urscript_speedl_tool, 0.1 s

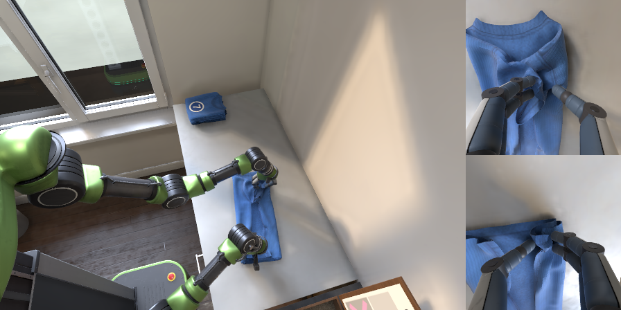R 73 1099 248, -15 99 -2, -98 -15 -10, 25, tips 0 -22 146, 12 20 147, -12 20 147. L 145 1084 553, -10 99 0, 99 10 -2, 26, tips 0 22 145, 12 -21 147, -12 -21 146. Base. Camera 1925, 0 83 56, 100 -1 0

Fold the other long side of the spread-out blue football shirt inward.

speedl(in_tool([-0.002, -0.024, -0.007, 0.22, 0.01, 0.04]), a=5) # right
rq_move(192) # right
set_thumb([0.000, -0.010, -0.001]) # right
set_index([0.000, 0.014, -0.002]) # right
set_middle([0.000, 0.010, -0.002]) # right
speedl(in_tool([0.001, 0.004, -0.051, -0.16, 0.02, 0.09]), a=5) # left
rq_move(193) # left
set_thumb([0.000, 0.000, 0.000]) # left
set_index([0.000, 0.000, 0.000]) # left
set_middle([0.000, 0.000, 0.000]) # left
set_base([0.000, 0.000, 0.00])
